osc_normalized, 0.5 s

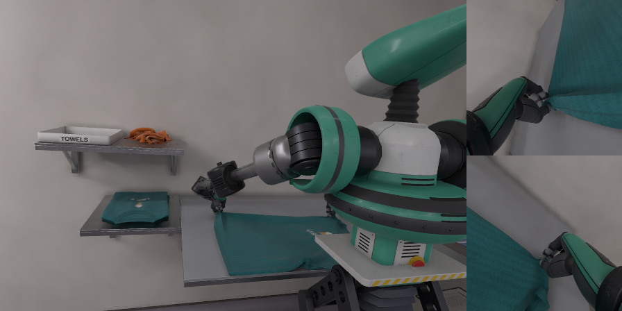R 581 -281 857, 18 0 -98, 98 0 18, 0, tips 13 45 122, 16 58 126, 4 57 125, -12 51 122, -28 53 109. L 655 294 852, 38 0 -92, -45 87 -19, 0, tips 17 -42 123, 24 -58 126, 4 -57 126, -13 -50 122, -28 -51 109. Base. Camera -484 514 1354, 95 -23 -19, -22 -97 9

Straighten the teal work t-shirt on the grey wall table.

[0.000, 0.000, 0.000, 0.000, 0.000, 0.000, 1.00, 0.000, 0.000, 0.000, 0.000, 0.000, 0.000, 0.000, 0.000, 0.000, 0.000, 0.000, 0.000, 0.000, 0.000, 0.000, 0.001, -0.001, 0.002, -0.003, -0.012, 0.016, 0.65, -0.024, 0.254, 0.104, 0.004, -0.154, 0.048, -0.003, -0.101, 0.029, 0.000, -0.069, -0.001, 0.000, -0.076, 0.000, 0.000, 0.000, 0.000]
